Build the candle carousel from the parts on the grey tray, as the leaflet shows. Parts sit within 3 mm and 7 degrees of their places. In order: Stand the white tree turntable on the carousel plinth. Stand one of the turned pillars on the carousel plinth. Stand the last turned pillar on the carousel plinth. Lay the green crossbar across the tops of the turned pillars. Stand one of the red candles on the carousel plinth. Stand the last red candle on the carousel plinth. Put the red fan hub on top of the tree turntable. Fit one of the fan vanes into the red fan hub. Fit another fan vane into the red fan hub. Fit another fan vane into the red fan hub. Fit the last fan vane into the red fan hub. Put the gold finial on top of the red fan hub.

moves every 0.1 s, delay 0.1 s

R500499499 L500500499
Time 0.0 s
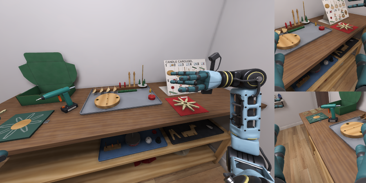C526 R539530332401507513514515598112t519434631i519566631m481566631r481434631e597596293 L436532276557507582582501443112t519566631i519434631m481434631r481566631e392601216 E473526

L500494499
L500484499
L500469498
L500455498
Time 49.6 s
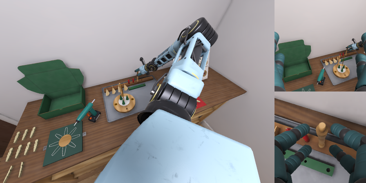C549 R504629415452569554575500566028t519478631i519522631m481522631r481478631e556532340 L419492233499507600600501501112t519566631i519434631m481434631r481566631e403561159 E437549

R501530499
R502518499
hold
hold
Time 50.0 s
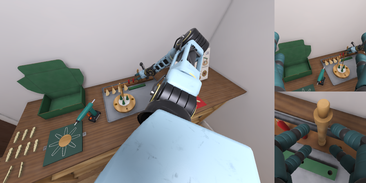C549 R504638415452569554575500566028t519478631i519522631m481522631r481478631e555540343 L419493233499507600600501501112t519566631i519434631m481434631r481566631e403561159 E437549

hold
R500499499
hold
hold
Rt500505500i500495500m500496500r500504500
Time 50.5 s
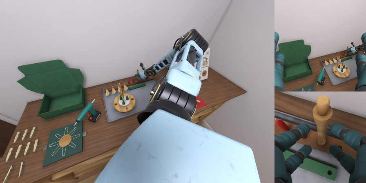C549 R504638415452569554575500566028t519478631i519522631m481522631r481478631e555541343 L419493233499507600600501501112t519566631i519434631m481434631r481566631e403561159 E437549

hold
Rt500505500i500495500m500496500r500504500
Rt500505500i500495500m500496500r500504500
Rt500505500i500495500m500496500r500504500
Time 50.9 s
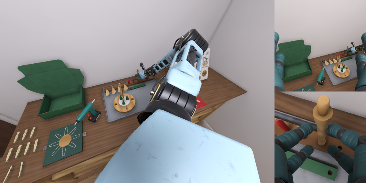C549 R504638415452569554575500566019t519483631i519518631m481519631r481482631e555541343 L419493233499507600600501501112t519566631i519434631m481434631r481566631e403561159 E437549

Rt500505500i500495500m500496500r500504500
Rt500505500i500495500m500496500r500504500
Rt500500499i500500499m500496500r500504500
Rt500499499i500500499m500496500r500504500
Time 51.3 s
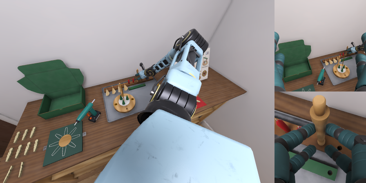C549 R504638415452569554575500566011t519487632i519515632m481514631r481486631e555541343 L419493233499507600600501501112t519566631i519434631m481434631r481566631e403561159 E437549

Rm500496500r500504500
Rm500496500r500504500
Rm500496500r500504500
Rm500496500r500504500
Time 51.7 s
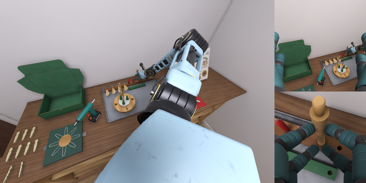C549 R504638415452569554575500566013t519486631i519515631m481509631r481491631e555541343 L419493233499507600600501501112t519566631i519434631m481434631r481566631e403561159 E437549

Rm500496500r500504500
Rt500503499i500495498m500497498r500504498
Rt500506498i500490497m500492496r500508496
hold
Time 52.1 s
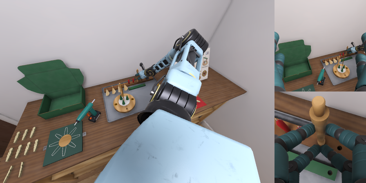C549 R504638415452569554575500566012t519486631i519515631m481507631r481493631e555541343 L419493233499507600600501501112t519566631i519434631m481434631r481566631e403561159 E437549

Rt500506498i500491497m500492496r500508496
hold
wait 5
R500488498
R501477496
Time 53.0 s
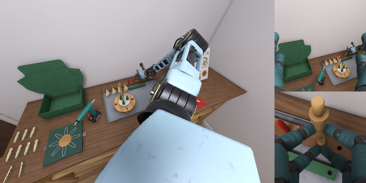C549 R504638415452569554575500566010t519487630i519513631m481506630r481494630e555541343 L419493233499507600600501501112t519566631i519434631m481434631r481566631e403561159 E437549

R504470483500494500500
R508471466500488500500
R512480449500481500500
R514489439500477500500
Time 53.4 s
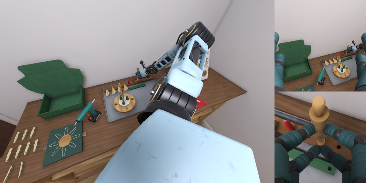C549 R505631411450569553572500569010t519487630i519513631m481506630r481494630e556533340 L419493233499507600600501501112t519566631i519434631m481434631r481566631e403561159 E437549

R513496433499475500500
R511499433499474500500
R506500433499473500500
R501500434499473500500
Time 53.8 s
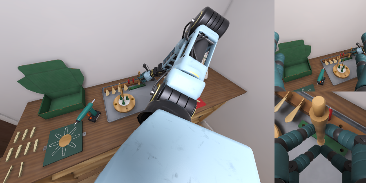C549 R509628392439569539553499585010t519487630i519513631m481506630r481494630e556524336 L419493233499507600600501501112t519566631i519434631m481434631r481566631e403561160 E437549

R494501436499473500500
R489501437499474500500
R483501438499474500500
R479500439499474500500
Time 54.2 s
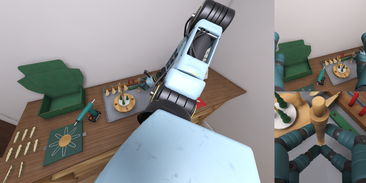C549 R507629372431570521528499596010t519487630i519513631m481506630r481494630e555519334 L419493233499507600600501501112t519566631i519434631m481434631r481566631e403561160 E437549

R474500440499473500500
R471501441499473500500
R468501442499473501500
R468501445500475501500
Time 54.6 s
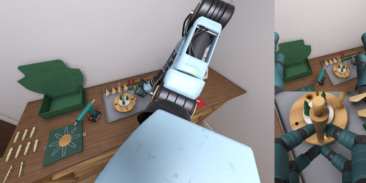C549 R500629353428570501501500600010t519487630i519513631m481506630r481494630e553518334 L419493233499507600600501501112t519566631i519434631m481434631r481566631e403561160 E437549

R471501452500478501500
R476500462500482500500
R485500475
hold
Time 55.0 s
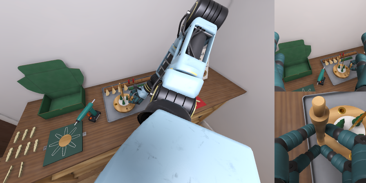C549 R491629338430570483476500597010t519487630i519513631m481506630r481494630e551519336 L419493233499507600600501501112t519566631i519434631m481434631r481566631e403561160 E437549

hold
hold
hold
hold
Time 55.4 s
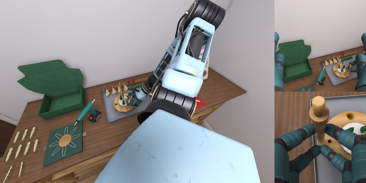C549 R489629335431570480471500596010t519487630i519513631m481506630r481494630e550519337 L419493233499507600600501501112t519566631i519434631m481434631r481566631e403561160 E437549

hold
hold
hold
R501500500
hold
hold
R500500499
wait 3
R497501505
R493504511499500500500
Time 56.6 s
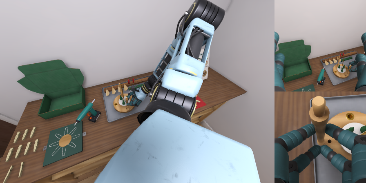C549 R488630335431570480471500596010t519487630i519513631m481506630r481494630e550519337 L419493233499507600600501501112t519566631i519434631m481434631r481566631e403561160 E437549

R490505515
R491505515498500500500
R493503511
hold
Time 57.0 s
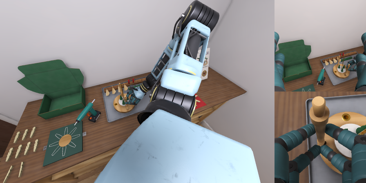C549 R486631339431569479471501596010t519487630i519513631m481506630r481494630e548521339 L419493233499507600600501501112t519566631i519434631m481434631r481566631e403561160 E437549

hold
hold
hold
hold
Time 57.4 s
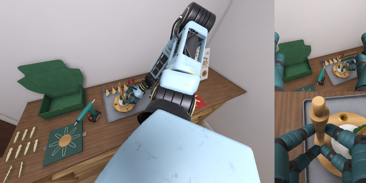C549 R485632340431569478471502596010t519487630i519513631m481506630r481494630e547522340 L419493233499507600600501501112t519566631i519434631m481434631r481566631e403561160 E437549

R501500499
R501502499
R501504499501500500500
R501506499
R501506499
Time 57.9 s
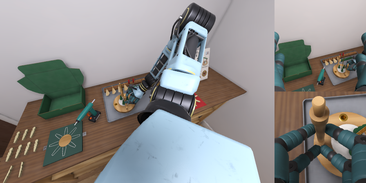C549 R485632340431569478471502596010t519487630i519513631m481506630r481494630e548523340 L419493233499507600600501501112t519566631i519434631m481434631r481566631e403561160 E437549

R501507499
R501507499
R501507499
R501507499
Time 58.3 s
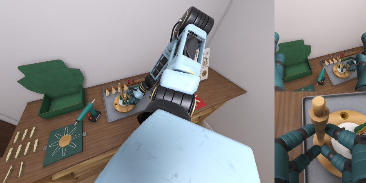C549 R485634340431569479471501596010t519487630i519513631m481506630r481494630e548525341 L419493233499507600600501501112t519566631i519434631m481434631r481566631e403561160 E437549

R501507499
hold
hold
hold
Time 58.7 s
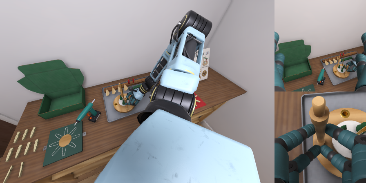C549 R485637340431569478471501596010t519487630i519513631m481506630r481494630e549527342 L419493233499507600600501501112t519566631i519434631m481434631r481566631e403561160 E437549

R500500499
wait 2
Rt500505498i500493497m500493497r500506497
Rt500502499i500497499m500498499r500502499
Rt500499500i500501500m500501500r500499500
Rt500497500i500503500m500503500r500497500
Rt500495500i500505500m500505500r500495500
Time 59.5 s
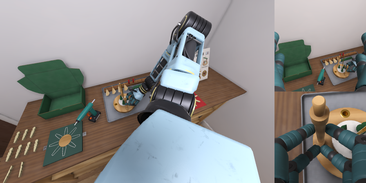C549 R485637340431569479471501596012t519486631i519514631m481508630r481493631e549528342 L419493233499507600600501501112t519566631i519434631m481434631r481566631e403561160 E437549

Rt500486500i500514500m500517500r500482500
Rt500490500i500510500
Rt500494500m500513500r500487500
hold
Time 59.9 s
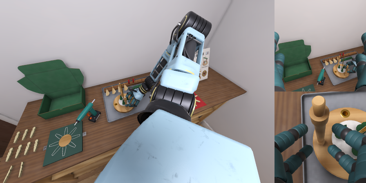C549 R485637340431569479471501596034t519475631i519525631m481522631r481478631e549528342 L419493233499507600600501501112t519566631i519434631m481434631r481566631e403561160 E437549

hold
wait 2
R501498499
R501489499
R501477499
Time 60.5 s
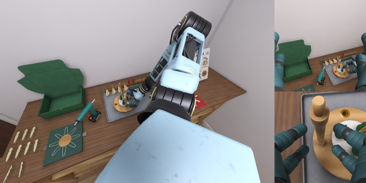C549 R485637340431569479471501596035t519474631i519526631m481526631r481474631e549527342 L419493233499507600600501501112t519566631i519434631m481434631r481566631e403561160 E437549

R500459499
R500444499
R502439501499503500500
R503442504497507500500
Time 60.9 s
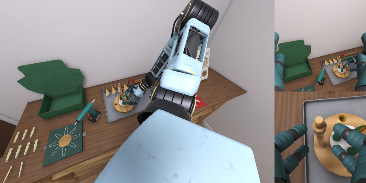C549 R485627340431570479472501596035t519474631i519526631m481526631r481474631e547517337 L419493233499507600600501501112t519566631i519434631m481434631r481566631e403561159 E437549

R505460508494513499500
R506479513492518498500
R507495516491521498500
R508503517490523497500
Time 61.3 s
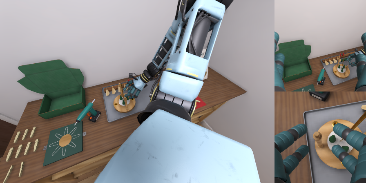C549 R486613343430570484483506598035t519474631i519526631m481526631r481474631e543504328 L419493233499507600600501501112t519566631i519434631m481434631r481566631e404561160 E437549

R508507517490524497500
R508508517491524497500
R508508517491524497500
R508508517491524497500
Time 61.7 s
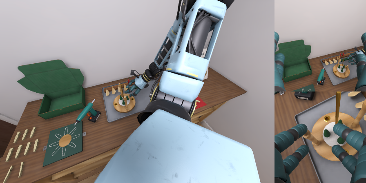C549 R488614349430571494508517598035t519474631i519526631m481526631r481474631e544504328 L419493233499507600600501501112t519566631i519434631m481434631r481566631e403561160 E437549

R508508517491524497500
R508509517491523496500
R508508517491523496500
R508508517491523496500
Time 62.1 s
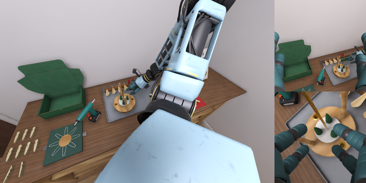C549 R490617355432573504533526591035t519474631i519526631m481526631r481474631e545506329 L419493233499507600600501501112t519566631i519434631m481434631r481566631e403561160 E437549

R508508517491524497500
R507508517491524497500
R507508517490524497500
R507508517490524496500
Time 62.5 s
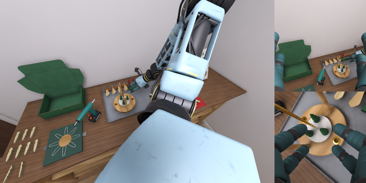C549 R493620361437576513556533576035t519474631i519526631m481526631r481474631e546507330 L419493233499507600600501501112t519566631i519434631m481434631r481566631e403561160 E437549

R508508518491524496500
R508508518491524496500
R507508517491523497500
R507508517491523497500
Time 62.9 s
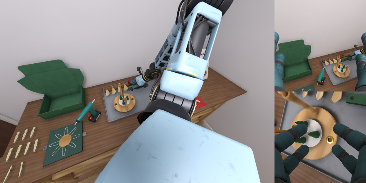C549 R495623366445581520574537555036t519474631i519526631m481526631r481474631e545508331 L419493233499507600600501501112t519566631i519434631m481434631r481566631e403561160 E437549

R508508518491523497500
R507507518491524496500
R508507518491524496500
R507507518491524496500e492505507
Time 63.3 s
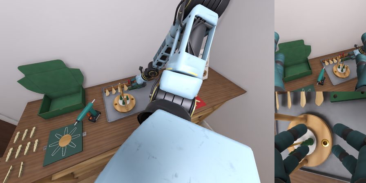C549 R497626372453585525587539531036t519474631i519526631m481526631r481474631e544510333 L419493233499507600600501501112t519566631i519434631m481434631r481566631e403561160 E437549

R508507518491524497500e478501508
R508507519491523497500e461497509
R507507519491523497500e447496508
R506507518491523497500e440499507
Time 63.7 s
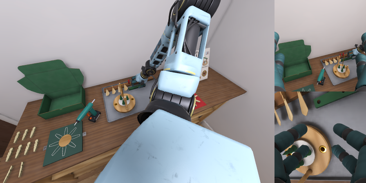C549 R500628378463589527593537503036t519474631i519526631m481526631r481474631e539511335 L419492233499507600600501501112t519566631i519434631m481434631r481566631e403561160 E437549

R506508517491524497500e441503506
R506508517490524497500e446507505
R506508517490524497500e451512504
R507508517490524496500e455515504
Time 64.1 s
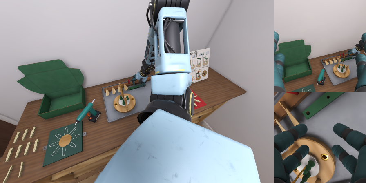C549 R502631384473593526591533476036t519474631i519526631m481526631r481474631e521511338 L419493233499507600600501501112t519566631i519434631m481434631r481566631e404560159 E437549

R507509517491524496500e460518504
R507508518491524496500e469519505
R507508518491524497500e476521506
R507508518491524497500e481522507
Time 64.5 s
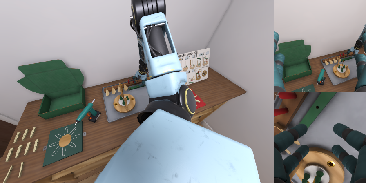C549 R504634390483596521583526451036t519474631i519526631m481526631r481474631e508516339 L419493233499507600600501501112t519566631i519434631m481434631r481566631e404561159 E437549

R508508518491524497500e483524507
R507508518491523496500e485525507
R506505513493518497500
hold
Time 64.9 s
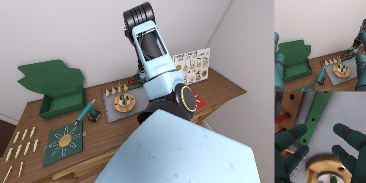C549 R507637396491599514568517429036t519474631i519526631m481526631r481474631e503523341 L419492233499507600600501501112t519566631i519434631m481434631r481566631e404560159 E437549

R502500502
hold
hold
hold
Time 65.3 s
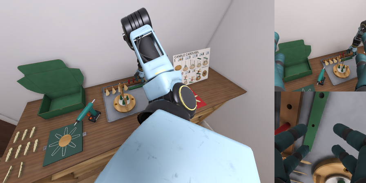C549 R508638398494599511562513422036t519474631i519526631m481526631r481474631e501525342 L419492233499507600600501501112t519566631i519434631m481434631r481566631e404560159 E437549

R502503505497507499500e498509503
R504505511495514498500e499517507
R506507515493519497500e499524509
R507507516493520497500e503525510
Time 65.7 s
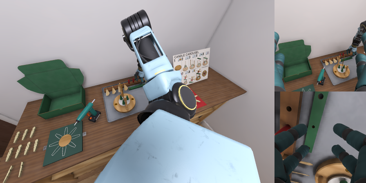C549 R508638399495599509557511419036t519474631i519526631m481526631r481474631e501527343 L419492233499507600600501501112t519566631i519434631m481434631r481566631e404560160 E437549

R507506514493518498500e506524510
R506505512494515498500e507522509
R505503507496511499500e505515506
R503501503498506499500e502509503
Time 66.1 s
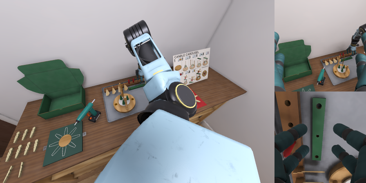C549 R510641404499600502540502408036t519474631i519526631m481526631r481474631e502535346 L419492233499507600600501501112t519566631i519434631m481434631r481566631e404560159 E437549

R501499501
hold
hold
hold
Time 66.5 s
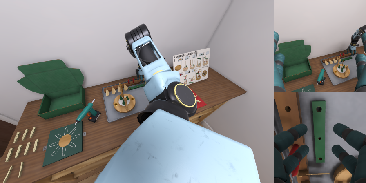C549 R510641405500600500535500406036t519474631i519526631m481526631r481474631e503537346 L419492233499507600600501501112t519566631i519434631m481434631r481566631e404560159 E437549

R504498493503500501500
R508496487506501502500
R515492477511502504500
R520489469515503505500
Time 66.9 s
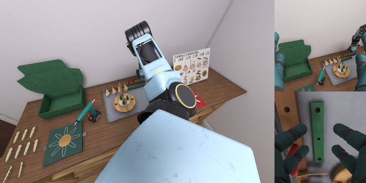C549 R512641403499600504535504406036t519474631i519526631m481526631r481474631e503535346 L419492233499507600600501501112t519566631i519434631m481434631r481566631e404560159 E437549

R525487462518504506500
R527487459519504506500
R527488458519504506500
R525490459518504505500
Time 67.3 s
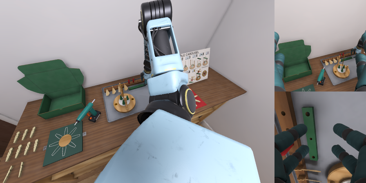C549 R519636393492597524530525408036t519474631i519526631m481526631r481474631e516519342 L419492233499507600600501501112t519566631i519434631m481434631r481566631e404560160 E437549

R519493463515504504500
R512495469511503504500e582505475
R505497480507501503500
R501498489
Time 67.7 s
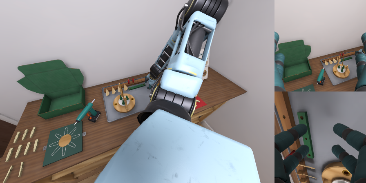C549 R525634383489591539525541412036t519474631i519526631m481526631r481474631e547514335 L419492233499507600600501501112t519566631i519434631m481434631r481566631e403561160 E437549

R500499496502500500500
hold
hold
hold
